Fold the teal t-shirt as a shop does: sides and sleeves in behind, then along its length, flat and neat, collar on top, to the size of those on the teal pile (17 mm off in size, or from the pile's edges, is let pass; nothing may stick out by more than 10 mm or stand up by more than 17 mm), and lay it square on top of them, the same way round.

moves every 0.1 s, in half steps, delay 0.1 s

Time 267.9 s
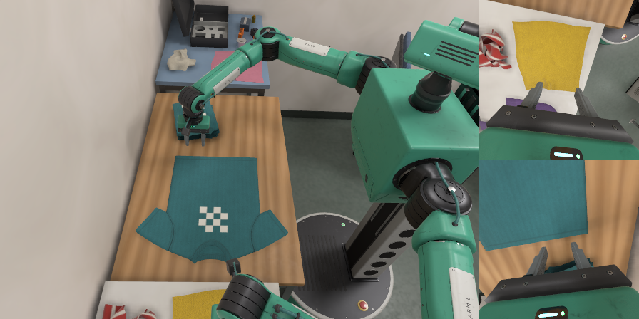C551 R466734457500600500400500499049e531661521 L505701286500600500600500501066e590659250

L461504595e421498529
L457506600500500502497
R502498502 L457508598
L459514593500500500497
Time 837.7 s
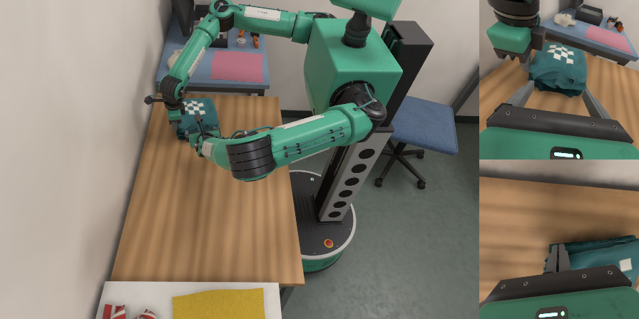C551 R441744488495600506474493596002e487655561 L467732474477547585596500526100e511643366

R502500502498500500500
hold
hold
hold
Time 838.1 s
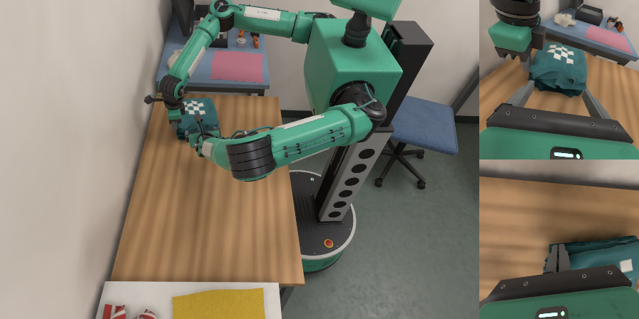C551 R441744488495600504474495597002e487655562 L467732474477547585596500526100e511643366

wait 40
R502498498
R504498494
R506496492
R506496492
R506496490
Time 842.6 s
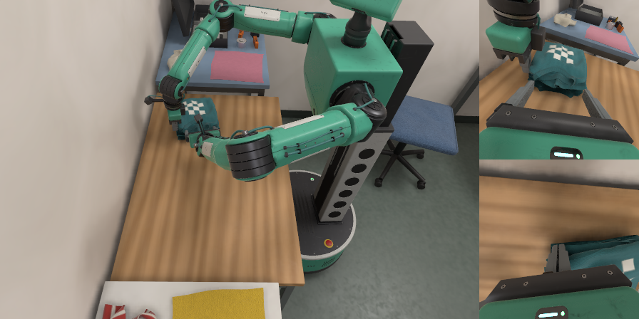C551 R442743486495600504474495597002e487655561 L467732474477547585596500526100e511643366

R506498490
R506498490
R506498492
R508496492
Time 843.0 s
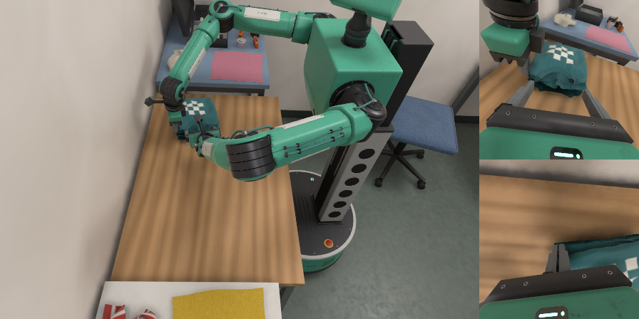C551 R442743484495600504474495597002e487655559 L467732474477547585596500526100e511643366

R508496492
hold
hold
hold
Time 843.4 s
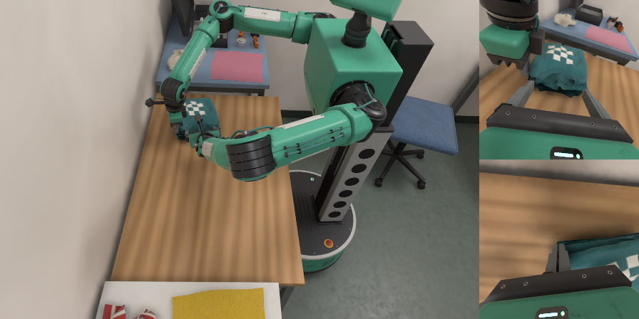C551 R443743483495600504474495596002e487655558 L467732474477547585596500526100e511643366

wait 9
R504498502
R506498504
R508498506
R508500506
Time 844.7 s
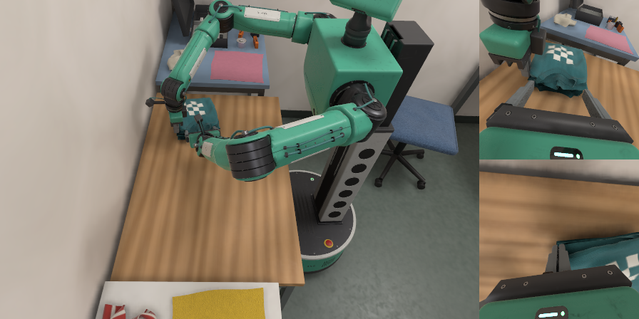C551 R444743483495600504474495597002e487655559 L467732474477547585596500526100e511643366

R508500506
R508498506500500500512
R506498500
R506498494500500500514
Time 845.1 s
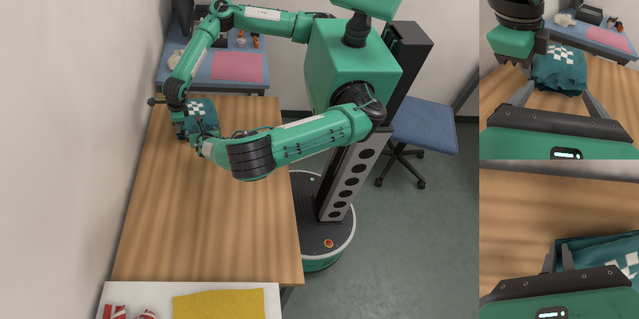C551 R445743484495600504474495597014e487655560 L467732474477547585596500526100e511643366

R506500490
R504498488
R492496488498500500500
R482490493496500500500
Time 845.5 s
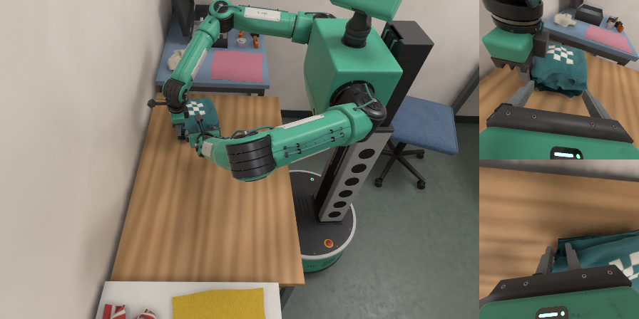C551 R445743482495600504474495596026e487655558 L467732474477547585596500526100e511643366

R482482499496500498500
R492474500496500498503
R498466502496500500500
R500462504496500500500
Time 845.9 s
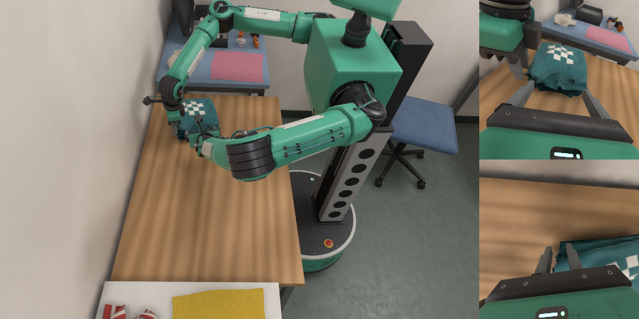C551 R442740481496600501474498597029e487655558 L467732474477547585596500526100e511643366

R502466504496500500500
R504472506498500500503
R506478512
R509480518
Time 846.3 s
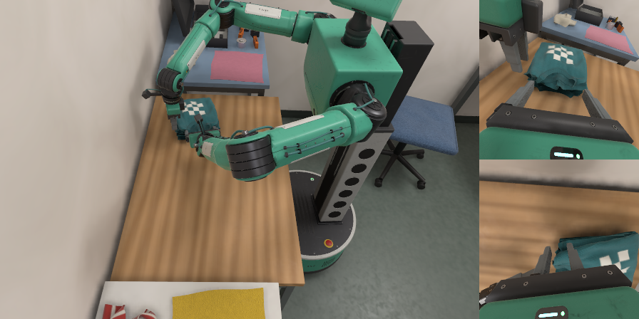C551 R442733482496600499474500597032e487652561 L467732474477547585596500526100e511643366

R511484526
R515486529500500500503
R517488535
R519490535
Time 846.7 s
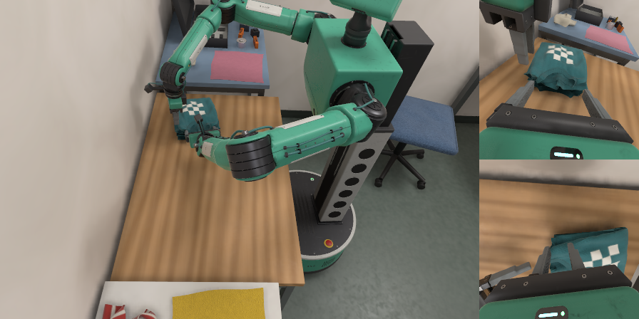C551 R444730487496600499474500597035e489649566 L467732474477547585596500526100e511643366

R513494524
hold
R502498502
hold
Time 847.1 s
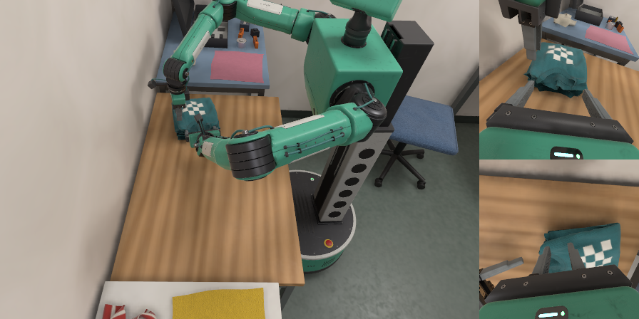C551 R446729491496600499474500597035e490648571 L467732474477547585596500526100e511643366

R502498506498500498503
R507498526e507498522
R510498550496500498500e514496544
R512498564496500498500
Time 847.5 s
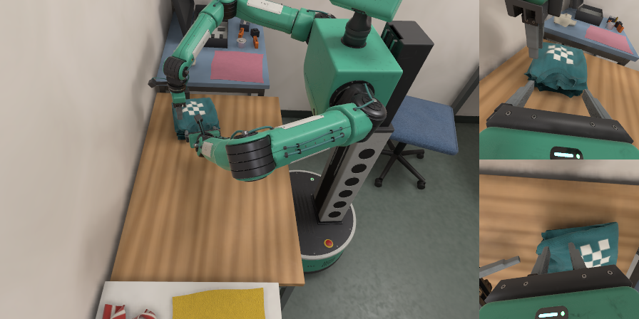C551 R447730494497600498474501597038e490648573 L467732474477547585596500526100e511643366

R512496564496500496503
R512498562496500496500
R512498562
R512498562496500498500
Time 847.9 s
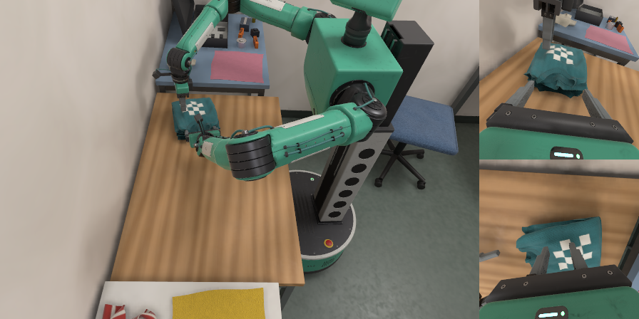C551 R449729507499600495474505597041e495648585 L467732474477547585596500526100e511643366

R512496560496498496504
R512498558496500496500
R512500558496500496500
R510504558494500496500
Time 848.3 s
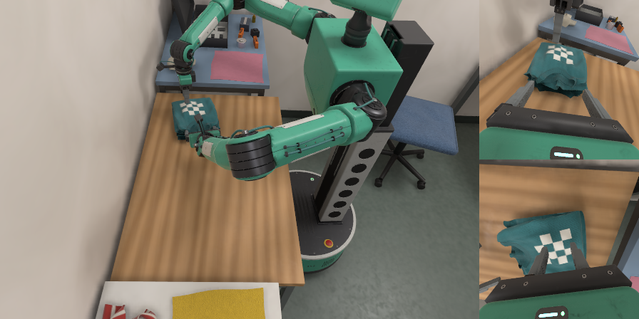C551 R451729520501600492474508596045e501649597 L467732474477547585596500526100e511643366

R510510556494500498500
R510520554492500498500e527514539
R510528550492500496500
R507526532494500498500
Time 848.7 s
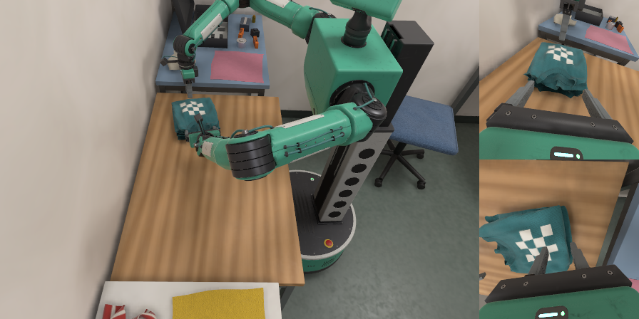C551 R453732531503599487474514596045e507651606 L467732474477547585596500526100e511643366

R504524512
R502518498
R502518498
R502520498
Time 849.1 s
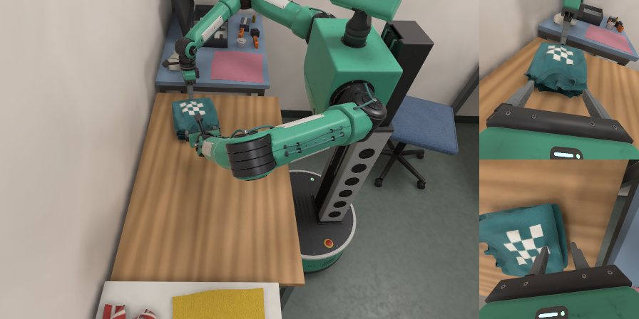C551 R453737534504599485474516595045e510654609 L467732474477547585596500526100e511643366

R502520500
R502518500
R502516500
R502512500
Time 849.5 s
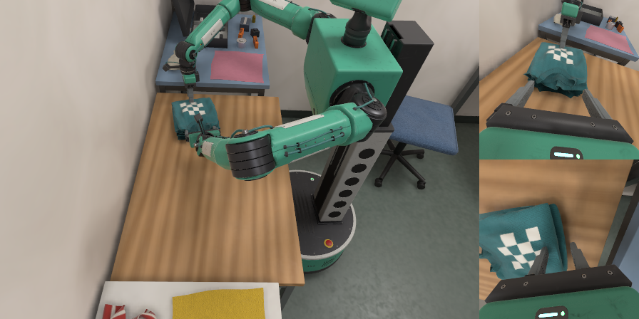C551 R453742534504599485474516595045e509656609 L467732474477547585596500526100e511643366

hold
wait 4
R502496498
hold
hold
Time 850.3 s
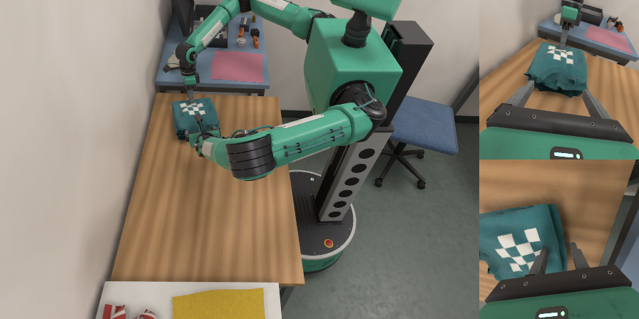C551 R453743534504599485474516595045e509657609 L467732474477547585596500526100e511643366

hold
R502498496504500500496
R502500494506500502490
R504500492
R504500492498500500495
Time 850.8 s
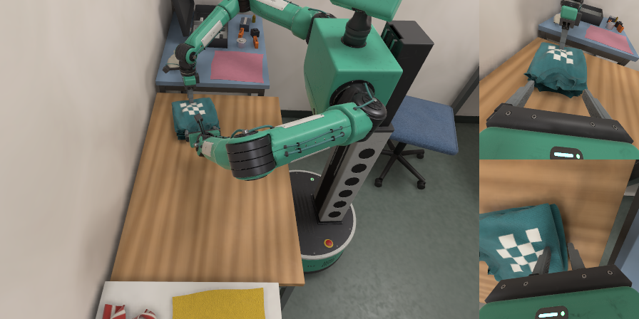C551 R453743533503599487474514596035e508656607 L467732474477547585596500526100e511643366

R504498494496500498500
R504498496496500498495
R504498494496500498500
R504498494496500500495
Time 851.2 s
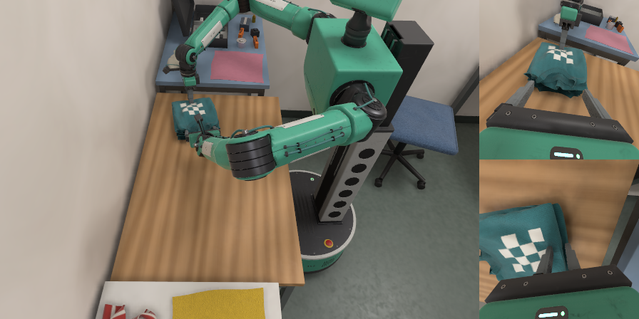C551 R454743532504599485474515595025e508657607 L467732474477547585596500526100e511643366

R504496494
R504496494498500500495
R504496492
R504496494500500500495
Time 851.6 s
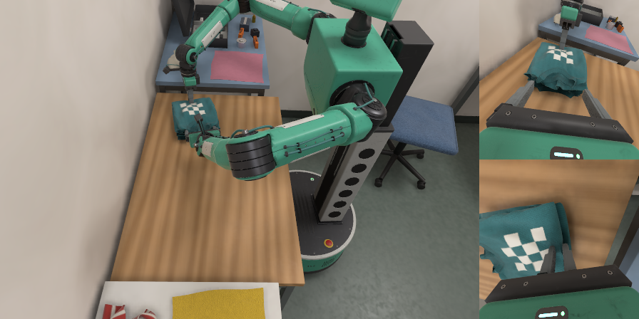C551 R454743531504598483474517595015e508657608 L467732474477547585596500526100e511643366

R504496494
R504496494500500500495
R502496494500500500495
hold
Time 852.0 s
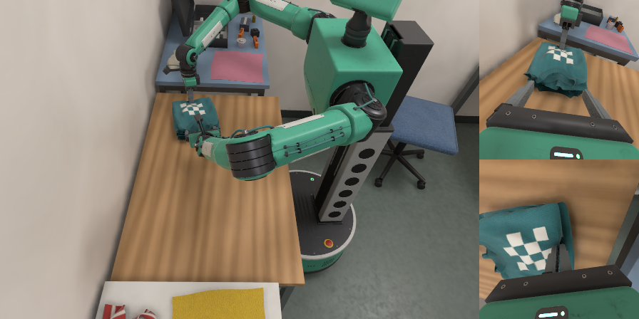C551 R454742529505598483474518595004e508657607 L467732474477547585596500526100e511643366

hold
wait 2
R502496500
R502492502
R502490504
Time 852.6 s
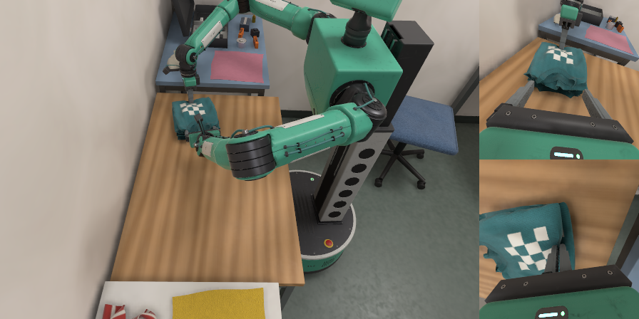C551 R454742529505598483474517595004e507657607 L467732474477547585596500526100e511643366

R502492504
R500496504
R500496504
R500498506
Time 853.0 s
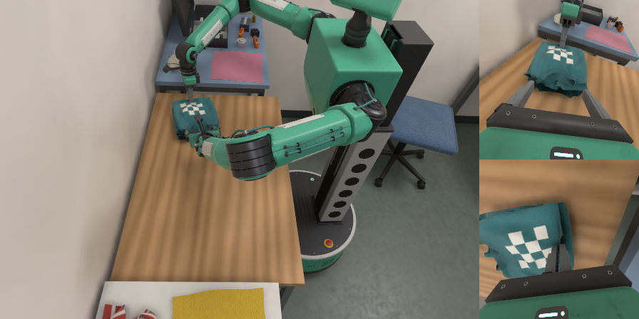C551 R454741530505598483474518595004e508656608 L467732474477547585596500526100e511643366

R500496506
R500498508
R500498508
R500498506
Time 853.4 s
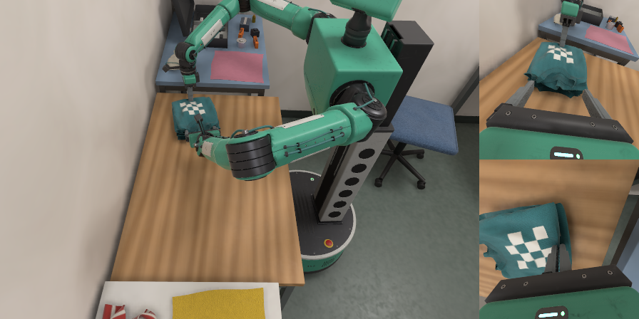C551 R454741531505598483474518595004e508656608 L467732474477547585596500526100e511643366

hold
hold
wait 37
R502498504
R500498506
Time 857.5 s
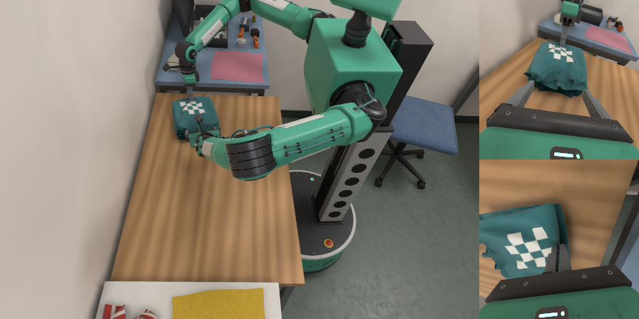C551 R453741532505598483474518595004e509656609 L467732474477547585596500526100e511643366

R500498508
R500498508
R500498508
R500498506
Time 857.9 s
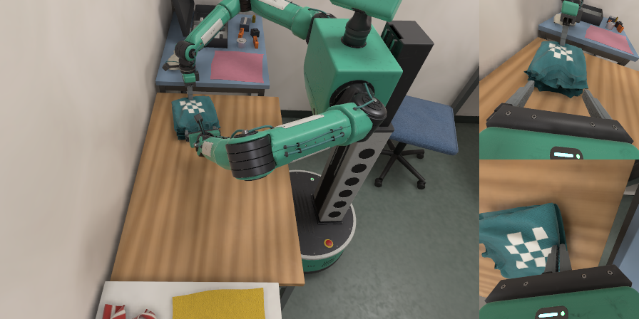C551 R453741534505598483474518595004e509657609 L467732474477547585596500526100e511643366

R500498506
R500498506
R500498504
hold
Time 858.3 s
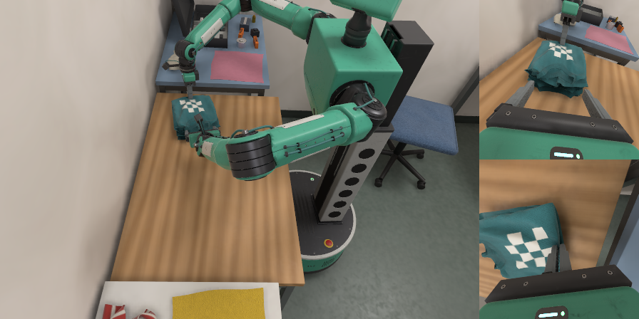C551 R453741535505598483474518595004e510657610 L467732474477547585596500526100e511643366

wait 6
R502500500
R502502498
R502502498
R502502498500500500510e494496492
